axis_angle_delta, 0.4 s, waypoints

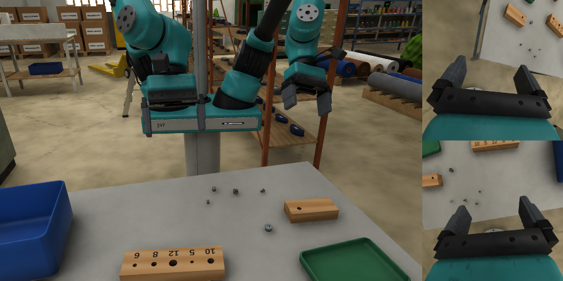R 684 -61 146, 58 7 -81, 13 -99 0, 94. L 547 257 136, 69 -5 -73, 22 -94 27, 94. Camera 1216 -15 369, -90 4 -43, 5 100 -1

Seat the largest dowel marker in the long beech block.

right position: 12.9 9.5 0.6; rotation: -0.08 0.96 -0.26 9.3
left position: 0.0 0.0 0.0; rotation: -0.78 0.04 -0.63 0.1
